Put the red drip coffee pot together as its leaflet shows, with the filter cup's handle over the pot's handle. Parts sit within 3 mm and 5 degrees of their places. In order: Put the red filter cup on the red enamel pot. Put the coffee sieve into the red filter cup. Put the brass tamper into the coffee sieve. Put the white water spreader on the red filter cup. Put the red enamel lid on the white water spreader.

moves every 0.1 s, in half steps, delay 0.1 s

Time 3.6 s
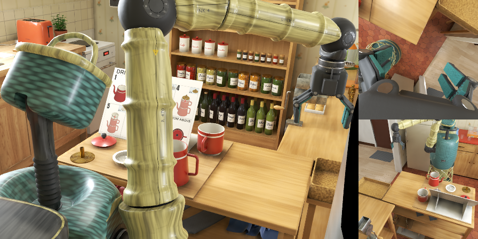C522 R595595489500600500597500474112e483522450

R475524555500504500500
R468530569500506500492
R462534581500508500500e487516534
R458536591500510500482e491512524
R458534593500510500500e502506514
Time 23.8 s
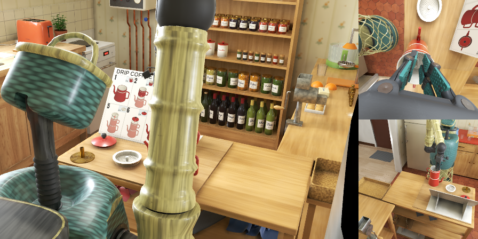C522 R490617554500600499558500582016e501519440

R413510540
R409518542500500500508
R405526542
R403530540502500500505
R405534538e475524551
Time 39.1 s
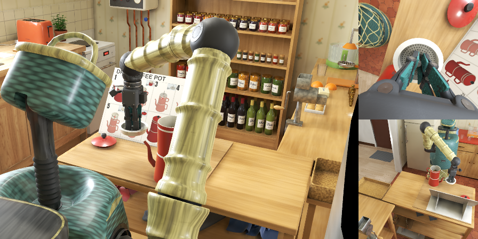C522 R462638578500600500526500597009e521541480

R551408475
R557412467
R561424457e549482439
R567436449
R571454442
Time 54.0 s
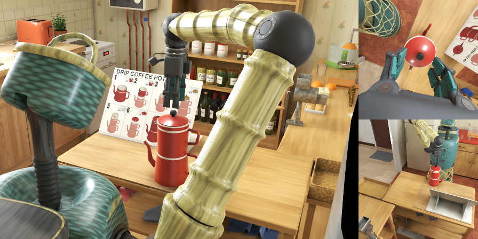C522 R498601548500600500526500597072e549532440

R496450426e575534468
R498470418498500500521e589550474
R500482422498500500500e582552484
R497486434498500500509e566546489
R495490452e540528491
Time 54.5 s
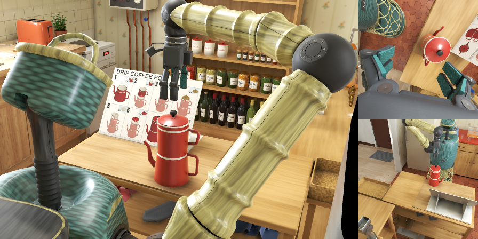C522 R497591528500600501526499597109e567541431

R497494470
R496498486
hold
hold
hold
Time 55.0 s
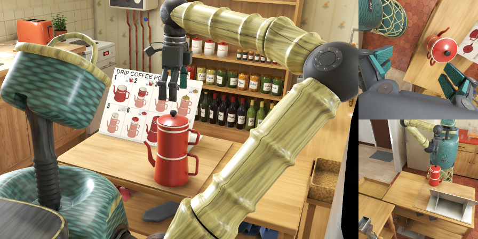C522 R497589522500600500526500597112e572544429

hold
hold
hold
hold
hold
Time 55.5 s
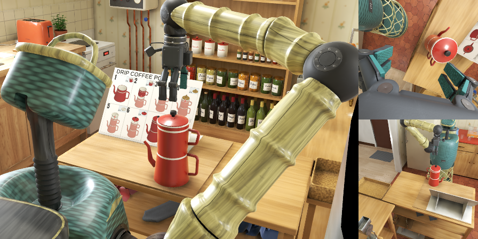C522 R497589522500600500526500597112e572544429

hold
hold
hold
hold
hold
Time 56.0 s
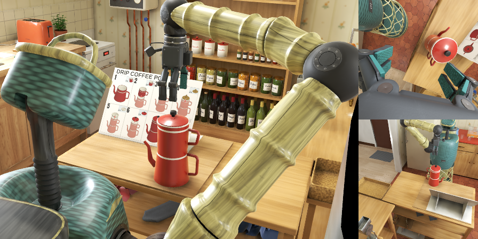C522 R497589522500600500526500597112e572544429

done
